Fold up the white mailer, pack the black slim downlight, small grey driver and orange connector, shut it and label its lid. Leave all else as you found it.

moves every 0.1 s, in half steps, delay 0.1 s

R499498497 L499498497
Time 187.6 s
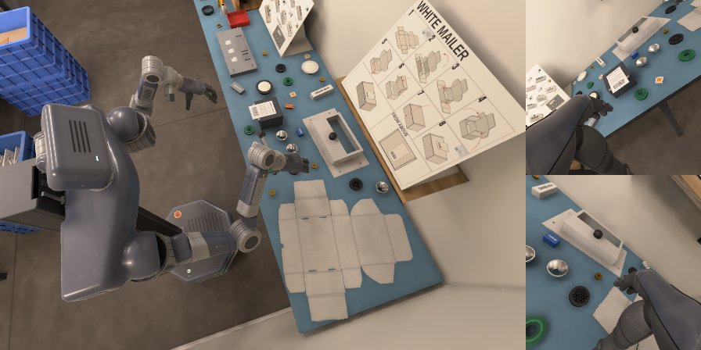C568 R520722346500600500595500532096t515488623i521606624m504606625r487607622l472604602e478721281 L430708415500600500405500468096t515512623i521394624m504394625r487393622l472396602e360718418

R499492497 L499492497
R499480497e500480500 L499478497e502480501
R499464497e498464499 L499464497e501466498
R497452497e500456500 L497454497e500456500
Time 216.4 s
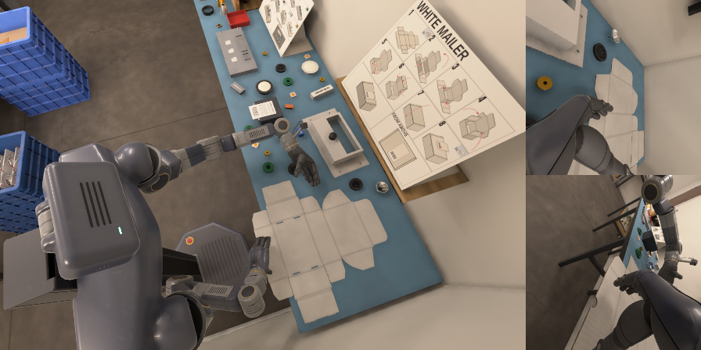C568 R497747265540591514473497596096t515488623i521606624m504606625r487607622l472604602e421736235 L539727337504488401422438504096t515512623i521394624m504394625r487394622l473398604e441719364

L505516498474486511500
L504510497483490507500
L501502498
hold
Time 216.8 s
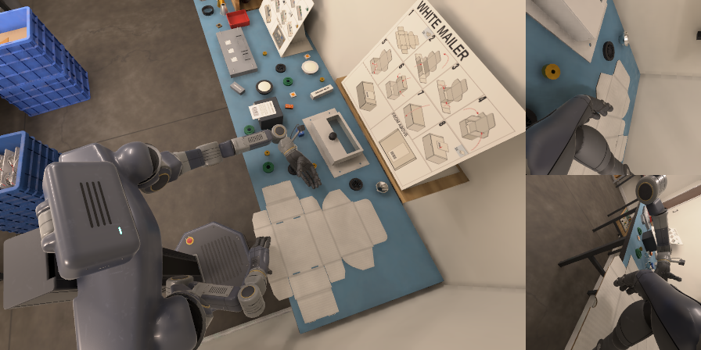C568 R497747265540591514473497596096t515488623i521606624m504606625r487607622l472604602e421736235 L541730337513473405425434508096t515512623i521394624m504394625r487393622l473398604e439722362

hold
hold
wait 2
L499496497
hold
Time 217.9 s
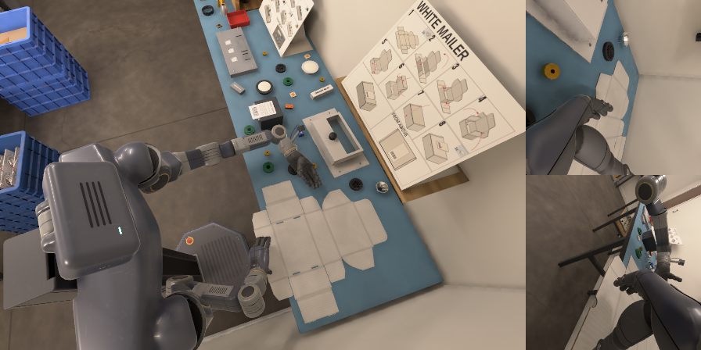C568 R497747265540591514473497596096t515488623i521606624m504606625r487607622l472604602e421736235 L541729337514473405425434508096t515512623i521394624m504394625r487393622l473398604e439722362

Re503506474
Re504506472
Re504506472
R498504499e499502477
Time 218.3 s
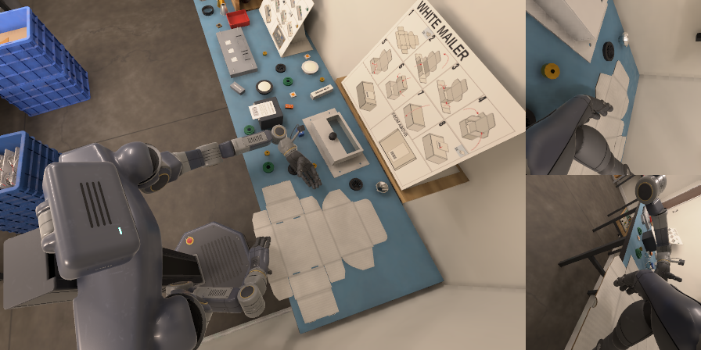C568 R497747265540591514473497596096t515488623i521606624m504606625r487607622l472604602e422737231 L541729337514473405425434508096t515512623i521394624m504394625r487393622l473398604e439722362

R497520501500502500500e483494486
R494530503500504500500e470488497
R493528501e474490502
R496520498e484494500
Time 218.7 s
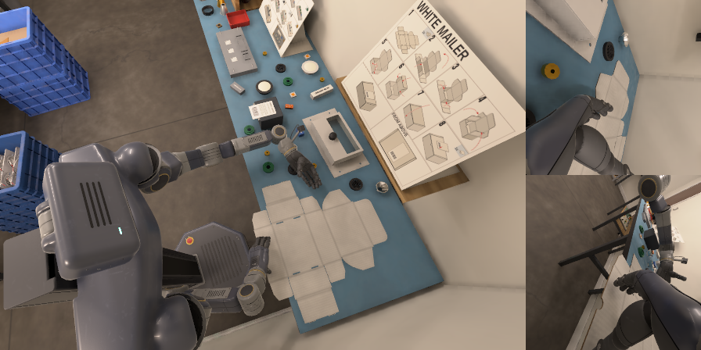C568 R496751266540591514474497597096t515488623i521606624m504606625r487607622l472604602e418736228 L541729337514473405425434508096t515512623i521394624m504394625r487393622l473398604e439722362

R496516498e490496497
R498518499e490496493
R498520499e491498491
R499518497e493498492
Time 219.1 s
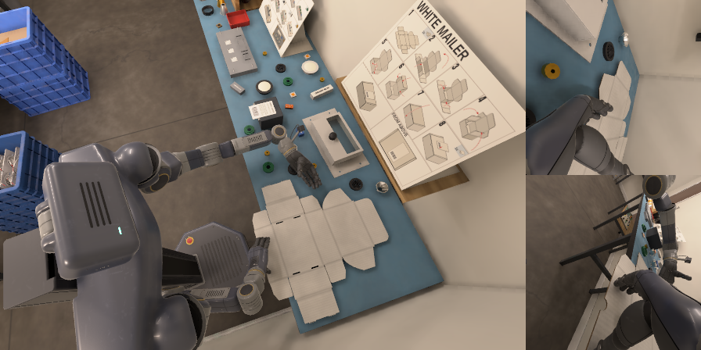C568 R496755266540590514474497597096t514487623i521606624m504606625r487607622l472604602e415734227 L541729337514473405425434508096t515512623i521394624m504394625r487393622l473398604e439722362

R499512497e497500496
Rt502501500m501500501
Rt501500500
hold
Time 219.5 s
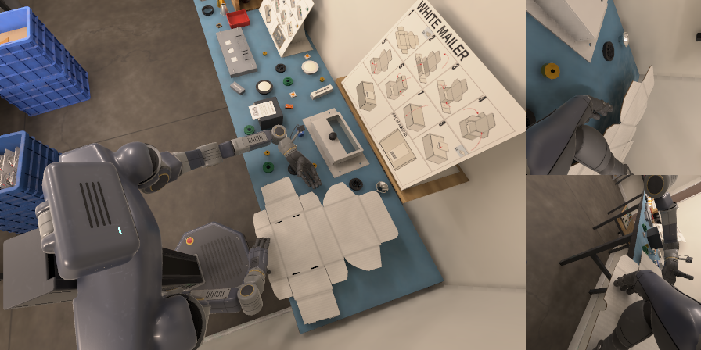C568 R496756266540590514474496597096t515488623i521606624m503607625r487607622l472604602e414734226 L541729337514473405425434508096t515512623i521394624m504394625r487394622l473398604e439722362

hold
hold
Rm502500501
hold
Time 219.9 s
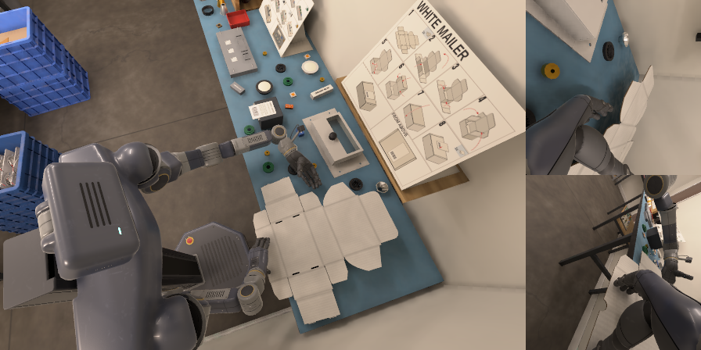C568 R496756266540590515474496597096t515488623i521606624m503606625r487607622l472604602e414734226 L541729337514473405425434508096t515512623i521394624m504394625r487393622l473398604e439722362

hold
hold
hold
hold
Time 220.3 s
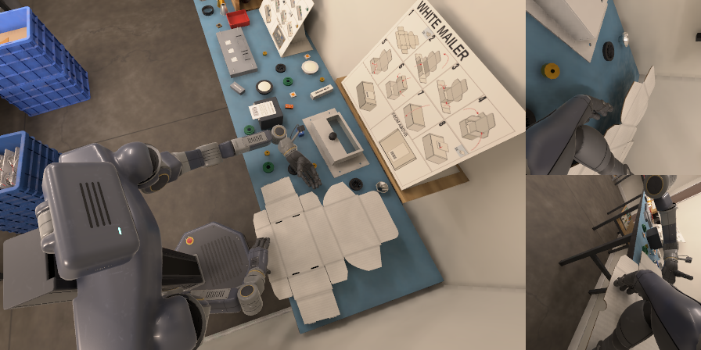C568 R496756266540590515474496597096t515487623i521606624m504607626r487607622l472604602e414734226 L541729337514473405425434508096t515512623i521394624m504394625r487393622l473398604e439722362

hold
Rm501499500
hold
hold
hold
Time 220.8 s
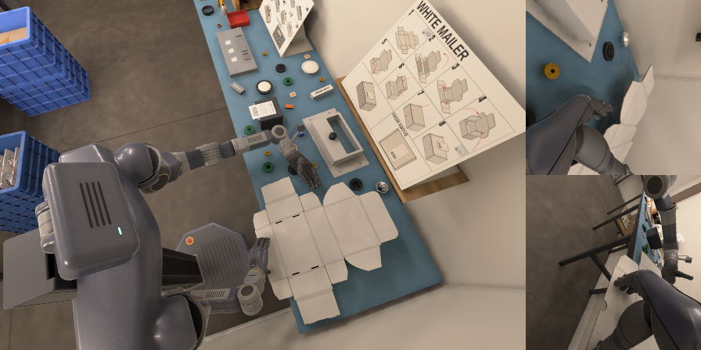C568 R496756266540590515474496597096t515487623i521606624m504607625r487607622l472604602e414734226 L541729337514473405425434508096t515512623i521394624m504394625r487393622l473398604e439722362

hold
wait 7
Rm501498500
hold
R498504499m501498501
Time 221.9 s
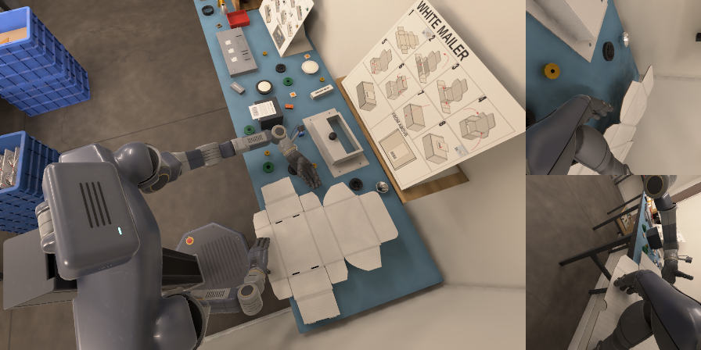C568 R496756266540590515474496597096t515487623i521606624m504607625r487607622l472604602e414734226 L541729337514473405425434508096t515512623i521394624m504394625r487393622l473398604e439722362

R496506498
R496508498
hold
hold
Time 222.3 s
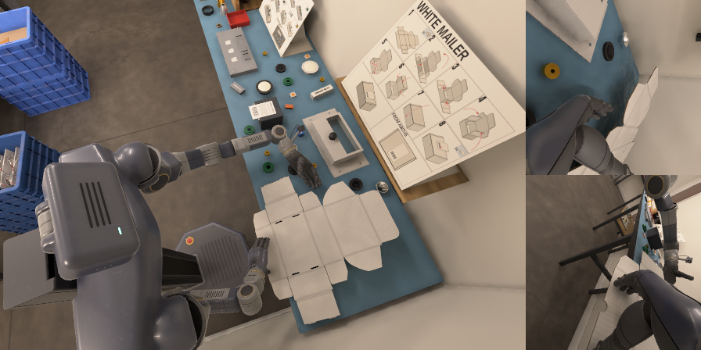C568 R495757266540590515474496597096t515487623i521606624m504606625r487607622l472604602e414734226 L541729337514473405425434508096t515512623i521394624m504394625r487393622l473398604e439722362

R499504497
hold
hold
hold
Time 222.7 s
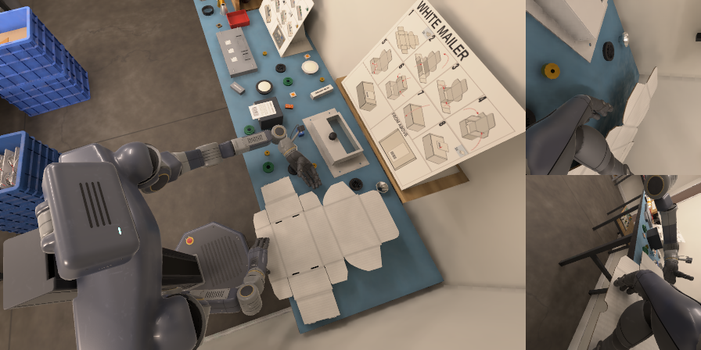C568 R495757266540590515474496596096t515487623i521606624m504606625r487607622l472604602e414734226 L541729337514473405425434508096t515512623i521394624m504394625r487393622l473398604e440722362

hold
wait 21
L511498467500508500500
L524498438500516500500
R502498496 L529498425500520500500
